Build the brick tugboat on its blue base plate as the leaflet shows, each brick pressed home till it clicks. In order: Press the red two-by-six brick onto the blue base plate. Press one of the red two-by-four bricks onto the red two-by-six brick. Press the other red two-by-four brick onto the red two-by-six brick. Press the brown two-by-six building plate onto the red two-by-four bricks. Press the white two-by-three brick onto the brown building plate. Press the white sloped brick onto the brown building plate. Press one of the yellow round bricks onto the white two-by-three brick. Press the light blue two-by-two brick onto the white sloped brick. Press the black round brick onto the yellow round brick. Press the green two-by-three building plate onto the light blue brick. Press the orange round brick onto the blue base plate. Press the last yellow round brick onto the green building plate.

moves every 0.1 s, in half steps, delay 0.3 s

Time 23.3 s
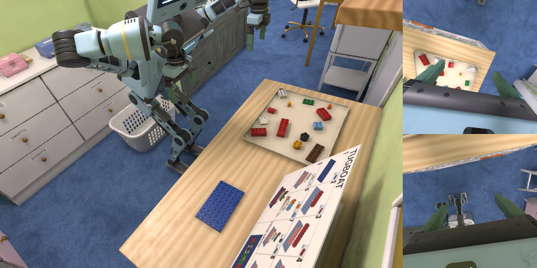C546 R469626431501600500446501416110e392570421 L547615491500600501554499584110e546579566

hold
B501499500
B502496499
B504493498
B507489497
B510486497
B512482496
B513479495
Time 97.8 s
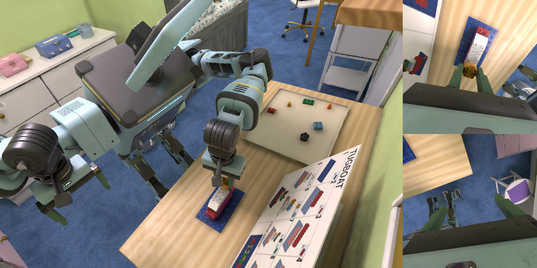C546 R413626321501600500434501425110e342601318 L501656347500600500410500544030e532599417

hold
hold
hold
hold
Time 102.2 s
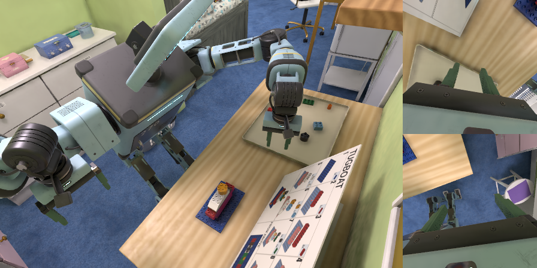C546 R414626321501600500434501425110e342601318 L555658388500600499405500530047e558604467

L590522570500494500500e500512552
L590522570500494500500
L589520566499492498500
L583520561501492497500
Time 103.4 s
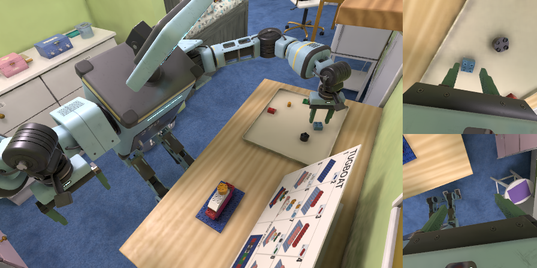C546 R413626321501600500434501425110e342601318 L601670424500600500401500517047e559613488

hold
hold
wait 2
L502512499
L501522497
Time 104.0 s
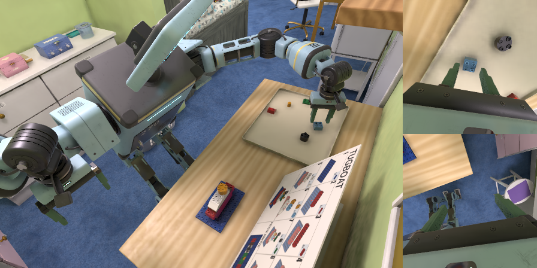C546 R413626321501600500434501425110e342601318 L602670424500600500401500516047e559613488

L500526500
L500522500
L500518500
L500512500
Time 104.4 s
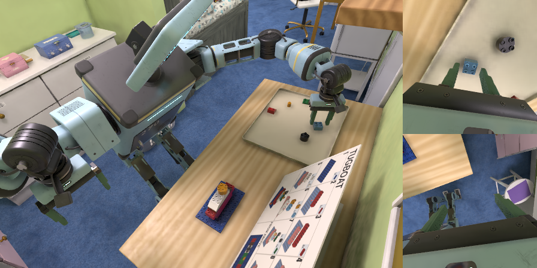C546 R414626321501600500434501425110e342601318 L602674424500600500401500517047e559614488

L500506500
hold
hold
L500500500500500500460
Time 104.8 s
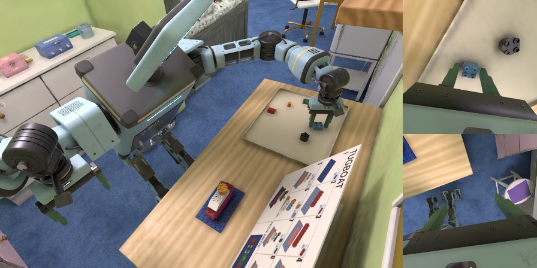C546 R413626321501600500434501425110e342601318 L602677424500600500401500516047e559616488

L500500500500500500460
L500500500500500500460
L500500500500500500468
L500498500
L500480500e499484498
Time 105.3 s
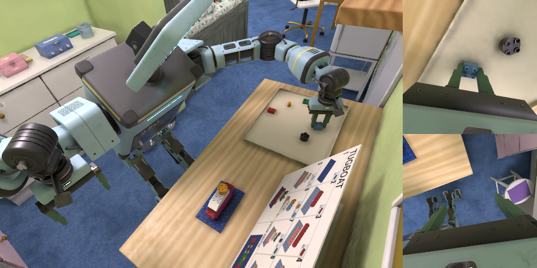C546 R413626321501600500434501425110e342601318 L602677424500600500401500516031e559616488

L497462497
L480450483500502500500
L455448466502504499500
L432456446502508499500
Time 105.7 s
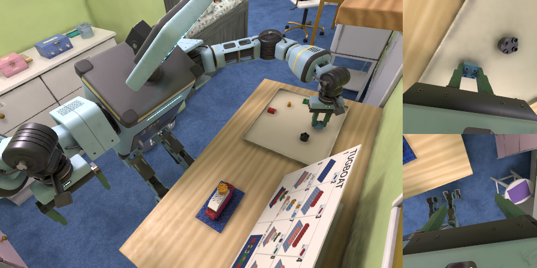C546 R414626321501600500434500425110e342600318 L602672424500600500401500516030e559613487

L415470433501510502500
L407478427501510502500e500480462
L406480425500510500500
L406480425500510500500
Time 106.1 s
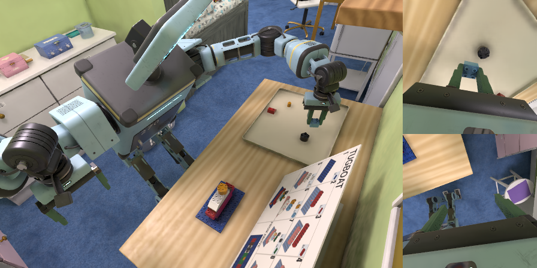C546 R413626321501600500434501425110e342600318 L588663413500600500402500522030e559609484

L406478425499510503500
L404480426501512502500
L406480425500512500500e489478428
L406480425500510500500e485476427
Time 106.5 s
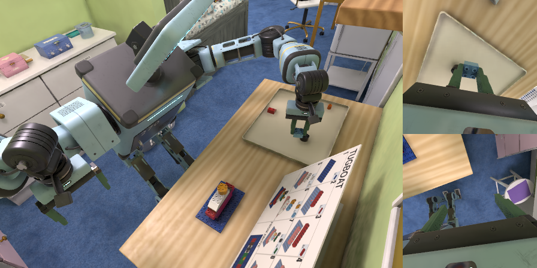C546 R413626321501600500434501425110e342601318 L567659396500600500404500529030e558605473

L407480427501510502500e479476423
L407482427500510500500
L406482425498510501500
L406482425498512501500
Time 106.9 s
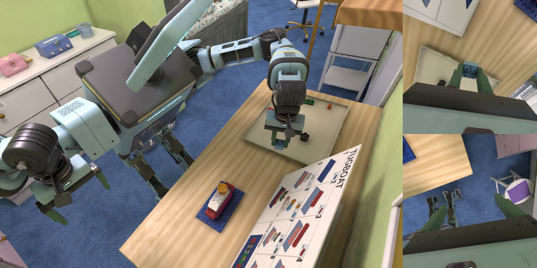C546 R413626321501600500434500425110e342601318 L546654380500600501407500537030e555600456

L406486425500512500500
L406492425500510500500
L406494425500510500500
L409496427498510501500e438496419
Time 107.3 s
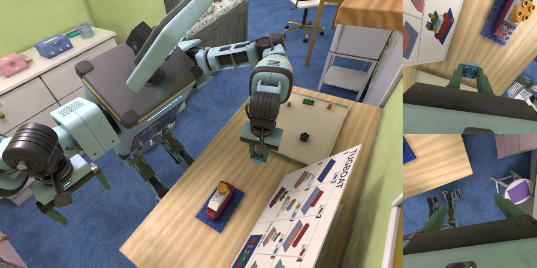C546 R413626321501600500434500425110e342601318 L526650363500600501411500545030e547597437

L412498430498510501500e434496427
L426502440498512501500e440502440
L441508454500512500500e448506452
L463512470500508500500
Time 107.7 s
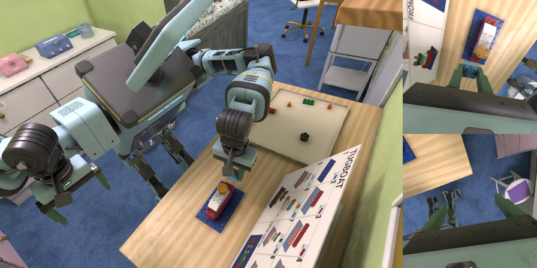C546 R413626321501600500434500425110e342600318 L505650347500600501414500551030e533597419

L477514482
L491512492498502501500
L497508499
L500506500
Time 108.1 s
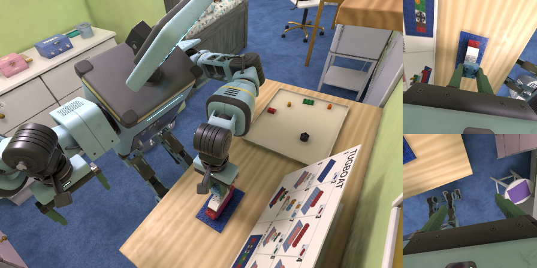C546 R413626321501600500434501425110e342601318 L496652340500600501418500557030e524598411

hold
hold
hold
hold
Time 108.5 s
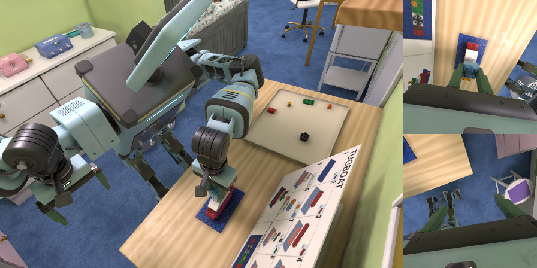C546 R413626321501600500434501425110e342601318 L495653339500600500418500557030e524599411

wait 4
L500504500
L499510498
L499516498
L499518498
L500520500
L501520502
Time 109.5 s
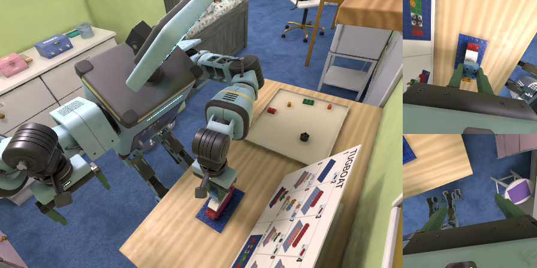C546 R413626321501600500434501425110e342601318 L495655339500600500418500557030e524600410

L501516502
L500512500
L500514500
L500520500
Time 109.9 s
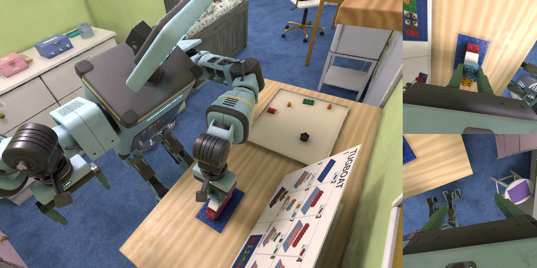C546 R413626321501600500434501425110e342601318 L495659339500600500418500557030e525602410

L500522500
L500516500
L500508500
L500502500
